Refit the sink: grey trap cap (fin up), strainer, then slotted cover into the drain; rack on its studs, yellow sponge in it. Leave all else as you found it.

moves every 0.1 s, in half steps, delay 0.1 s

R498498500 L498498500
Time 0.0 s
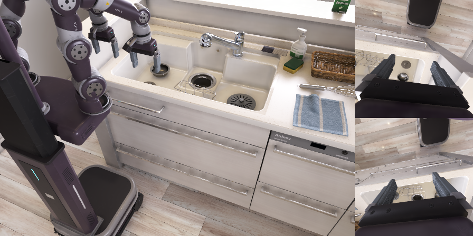C545 R462677500501600500409500540094e411587466 L410687544499600499408500540094e356596519

B500500498
B501499493
B503498486
B504497479
L500500500 B506496472
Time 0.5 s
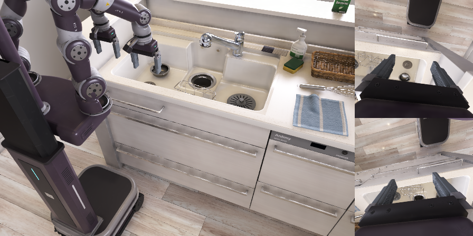C545 R463677498501600500410500543094e412587466 L413687543499600499410500543094e357596519

B507495466
B508494460
B509493454
B510492448
B511491442
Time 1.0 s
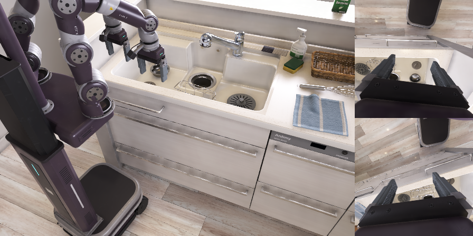C545 R472677483501600500418500558094e416587460 L430687536499600499418500558094e372596522

B511491437
B512490433
B514489429
B514489426
B514488422
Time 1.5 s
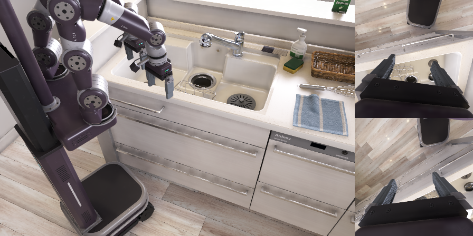C545 R479677461501600500434500575094e418587452 L450687522499600500434500575094e388596522

B515488420
B516487417
B516487416
B516487415
B515487416
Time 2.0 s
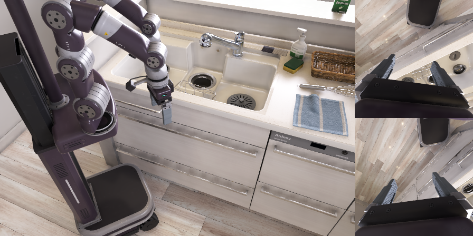C545 R480677430501600500460500592094e420587440 L472687497499600500460500592094e412596516

B515487417
B516487418
B516488419
B515488421
B514488424
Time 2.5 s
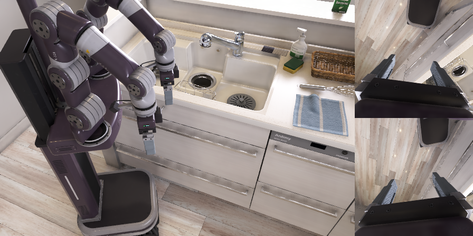C545 R470677397500600500493500600094e416587425 L485687463499600500493499600094e437596499

B513489427
B513490431
B512490435
B511491440
B510492445
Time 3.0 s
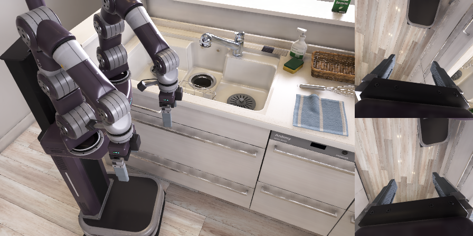C545 R457677377500600500517500599094e412587418 L486687437499600501517499599094e448596486

B510493451
B509493456
B507494464
B506496470
B504497476
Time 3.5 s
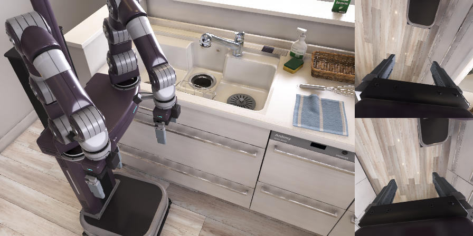C545 R444677364500600500534500594094e407587412 L484687418499600501534499594094e455596471

B503498483
B502498490
B501502497
B500513500
B501528500
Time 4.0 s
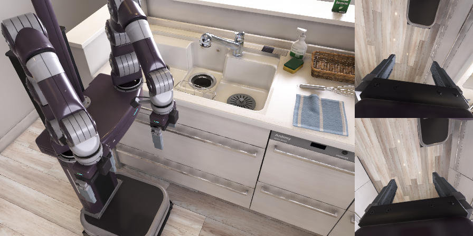C545 R442677363500600500537500593094e406587413 L483688416499600501537499593094e457596471

B502539500
B502541500
B501531500
B500516500
hold
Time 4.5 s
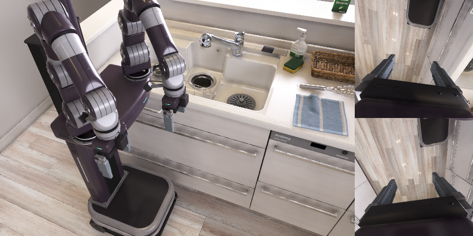C545 R450676382500600499537501593094e413587429 L492687435499600500537501593094e464596486

hold
hold
hold
hold
hold
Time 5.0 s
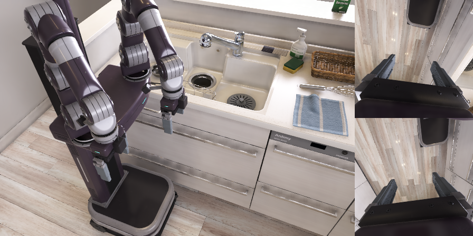C545 R449677379500600500537500593094e413587428 L491687432499600501537500593094e463596486

hold
hold
hold
L500504518502496500500
L503510538504492502500
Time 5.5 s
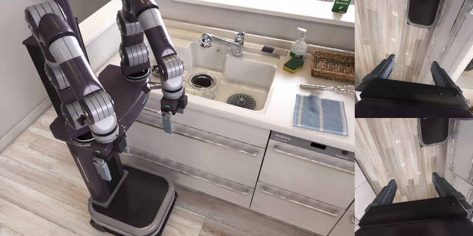C545 R449677379500600500537500593094e413587428 L491688433499600501536499593094e463596486

L502518566506488504500
L502526589510484505500
L503532601511480507500
L505532605511480507495
L505532607509480507500
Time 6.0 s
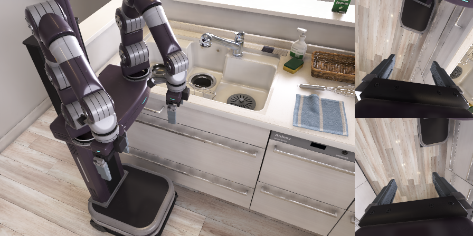C545 R449677379500600500537500593094e413587428 L492695456493599508521493597089e464594494

L503534607509480509493
L501534606509478511500
L501532606509478511493
L501532604507480511500
L499534604505480510493
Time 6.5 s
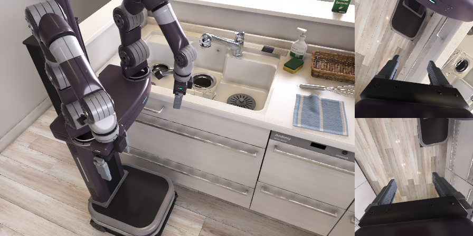C545 R449677379500600500537500593094e413587428 L492703481482598512504489599075e466594501

L497534604501478512500
L497532602499478512493
L495534602497478512500
L492534600493478509493
L488534599491478507500
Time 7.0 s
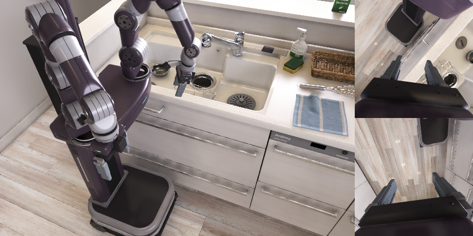C545 R449677379500600500537500593094e413587428 L491714511468595501483493598054e477598513

L486534599490480505493
L482536597488480501500
L476536596488478497492
L468536596491478493500
L462536591493480489491
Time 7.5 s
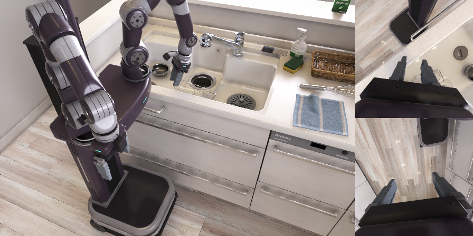C545 R449677380500600500537500593094e413587428 L485724536470594482462506592039e482604536

L458534589497482486500
L454534588501480486500
L450536588505480486500
L447536586507482487500
L445534584509484487500
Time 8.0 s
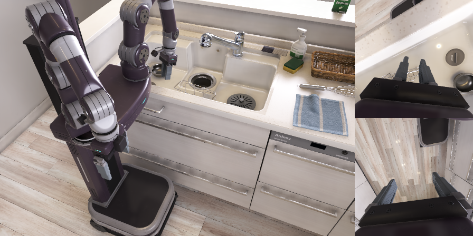C545 R449677380500600500537500593094e413587428 L472733560487596476447513584030e471611557

L441534585513484489500
L439534585515484491500
L439534585517482493500
L437534583518482498500
L435534583518484500500
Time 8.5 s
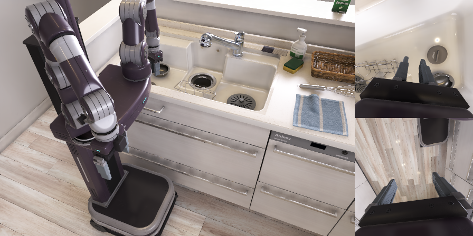C545 R449677380500600499537500593094e413587428 L456743582499599487435509575030e454619571

L437532581518484500500
L439530577518486500500
L453522558514490501500
L471514538510492503500
L486506519
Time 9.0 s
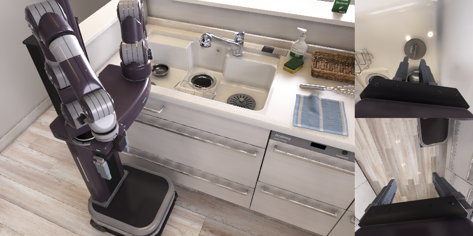C545 R449677380500600499537500593094e413587428 L443750598500600498427502569030e445626577

hold
hold
hold
hold
hold
L500496498
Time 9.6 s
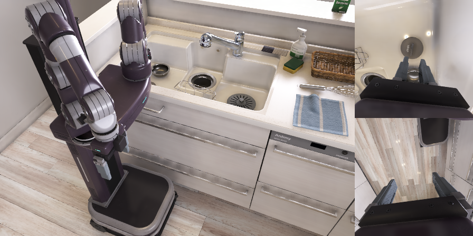C545 R449677380500600499537501593094e413587428 L442751600500600500426500568030e444627577

hold
hold
hold
R500504498 L500504498
R500518498e500518500 L500518498e498518502
R500534498e500536500 L502532498e498534500
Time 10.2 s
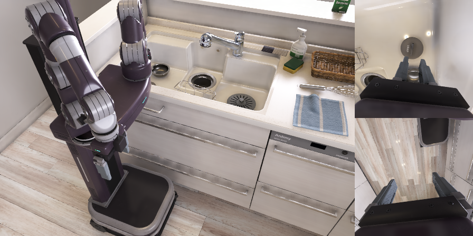C545 R449678380500600499537501593094e413587428 L442751600500600500426500568030e444627578

R502540498e498544502 L502538498e500540498
R502534498e498538502 L500532500e498536498
R500522498e500524502 L500520500e498522500
hold
hold
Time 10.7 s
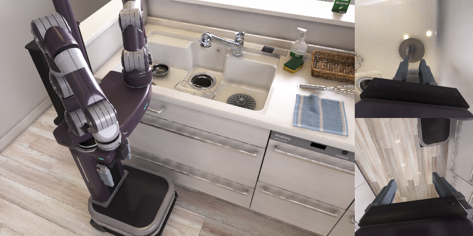C545 R449686380500600499537501593094e413596429 L442760600500600500426500568030e444636578

hold
hold
L502510496
L504524496
L506546497500502498500
L508562495
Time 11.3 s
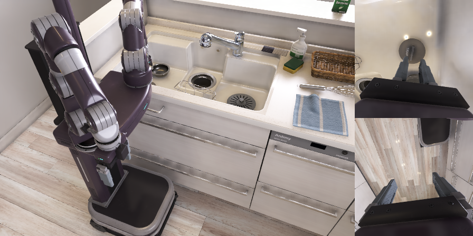C545 R449686380500600499537500593094e413596428 L442762600500600500426500568030e444638579

L506566495502502500500
L504560496
L502542498
L500524496
L500510498
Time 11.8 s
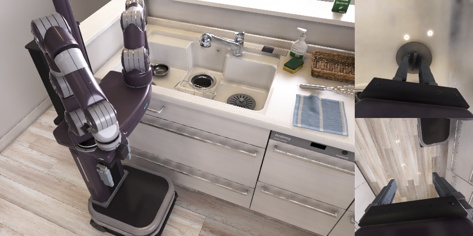C545 R449686380500600499537500593094e413596428 L444778599500600500427500569030e444652585

hold
hold
hold
L500498498500500500470
hold
hold
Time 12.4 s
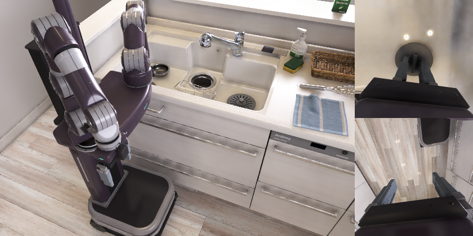C545 R449686380500600499537501593094e413596428 L444780599500600500427500569013e444654585

hold
hold
hold
L502484498
L504466498
L520444504500504500500
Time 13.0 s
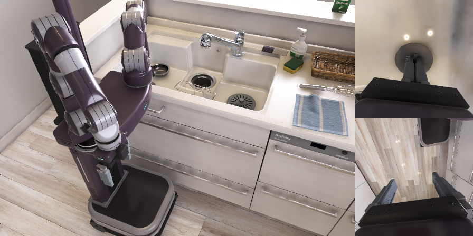C545 R449686380500600499537501593094e413596429 L444777599500600500427500569007e445651584

L540432507500510500500
L567444512500516500500
L591464518500522500500
L603478521498524500500
L604488523498524498500
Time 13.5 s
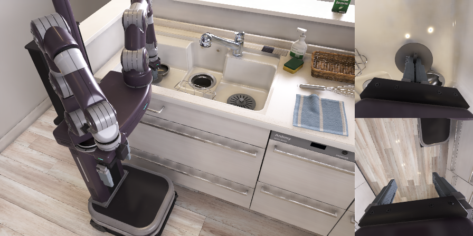C545 R449686380500600499537501593094e413596429 L457765602499600501435499576007e455641580

L602494523500524498500
L605494521502526498500
L605496521500526498500
L605498521500524498500
L605500521500524498500
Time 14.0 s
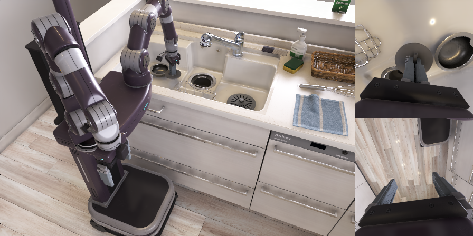C545 R449686380500600499537501593094e413596429 L485763608499600500455500589007e473644579

L605504521500526498500
L603506521500526498500
L601510521502524498500
L597518520502522498500
L589526520502522498500
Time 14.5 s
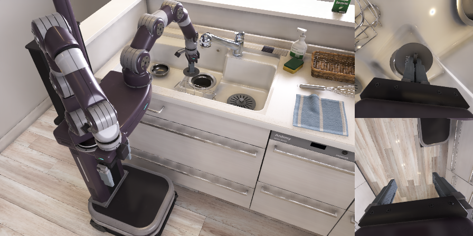C545 R449686380500600499537500593094e413596428 L512765614499600500476500597007e488654578

L565526514500516498500
L540522507500510498500
L518512504
hold
hold
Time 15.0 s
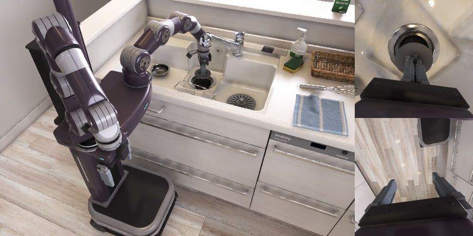C545 R449686380500600499537501593094e413596428 L528771618500600500489500599007e496667577

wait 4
L498496500
hold
hold
L498498498
hold
L498500498
L498512498
L496530498
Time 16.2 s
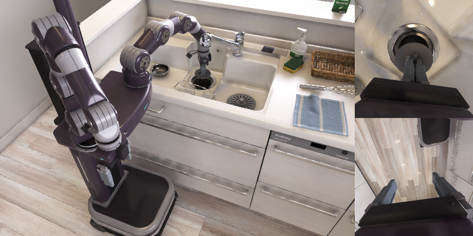C545 R449686380500600499537501593094e413596428 L527771618500600500488500599007e496667577

L496548498
L496560498
L498562498
L500558498
L500558498
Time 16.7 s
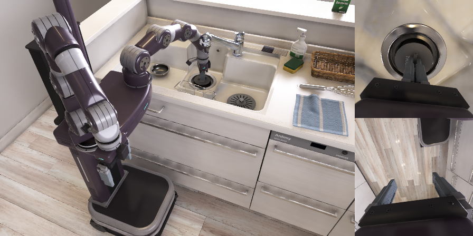C545 R449686380500600499537501593094e413596428 L527787617500600499488500599007e496683578

L500558500
L498552500
L498546500
L500532498
L500520498
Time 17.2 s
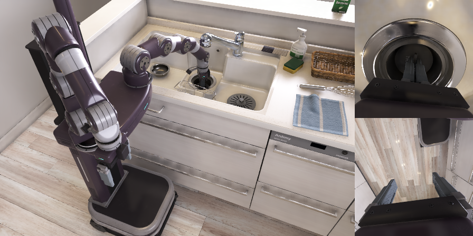C545 R449686380500600499537501593094e413596428 L527800617500600499488501599007e495697576

hold
L498500500
hold
hold
hold
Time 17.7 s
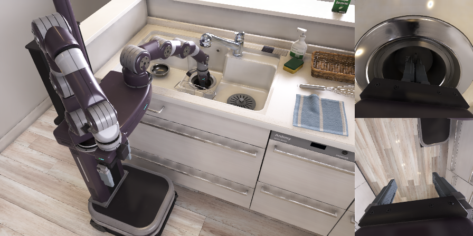C545 R449686380500600499537501593094e413596428 L527803617500600500488500599007e494701576

L500498498500500500517
hold
hold
hold
L498488500
L498474500
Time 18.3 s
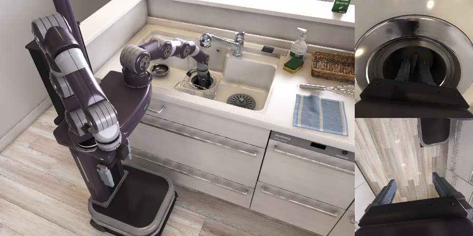C545 R449686380500600499537501593094e413596428 L527803617500600500489500599024e494700576

L498448498
L500418498
L496398500
L486394499
L470396501500504500500
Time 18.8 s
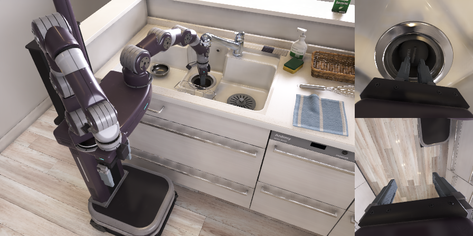C545 R449686380500600499537501593094e413596428 L526785617501600500488500599024e495675578

L448404502500506500500
L429418506500508500514
L415430509500510502500
L405442512500510502509
L402452516500510502500
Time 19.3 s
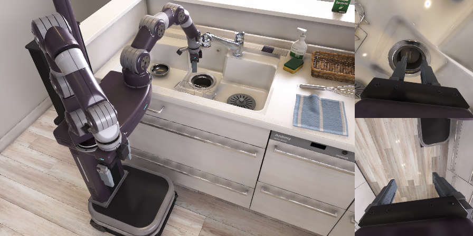C545 R449686380500600499537501593094e413596428 L512764619501600502494499600038e487654579

L398458519500510502511
L396464521500510502500
L393468525498510502508
L395474527498512502500
L395482527500512504500
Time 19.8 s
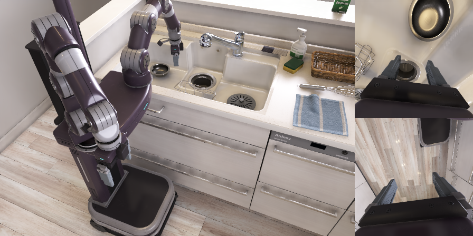C545 R449686380500600499537501593094e413596428 L485753624502600501504499600066e470643581

L397492527500510504500
L414504523500508502500
L441512515500506502500
L467512507500504502500
L488504501
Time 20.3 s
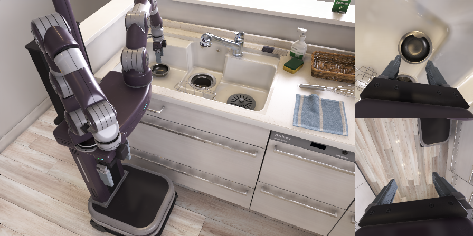C545 R449686380500600499537501593094e413596428 L462753631501600500512500599066e456643585

hold
hold
L500498498
hold
hold
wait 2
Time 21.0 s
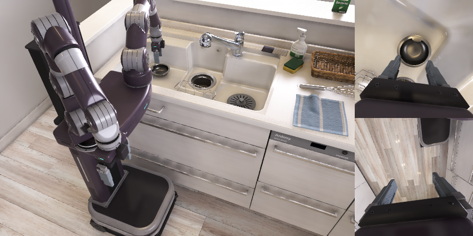C545 R449686380500600499537501593094e413596428 L460754631500600500513500599066e455644585

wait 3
L502510498
L504526498
L504548498
L504566500
L504570500
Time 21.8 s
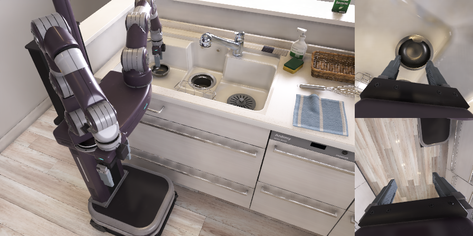C545 R449686380500600499537500593094e413596428 L461762631500600500513500599066e456649587

L504562498
L502544498
L500526498
L500512498
L500502500500502500516
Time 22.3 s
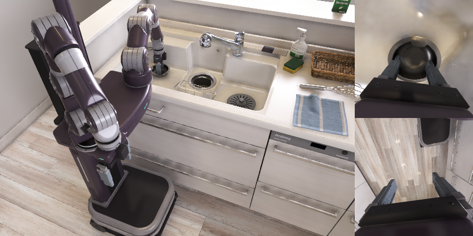C545 R449686380500600499537500593094e413596428 L461775631500600500513500599066e456661590

L500496498
L500494498
hold
hold
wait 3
L500480498
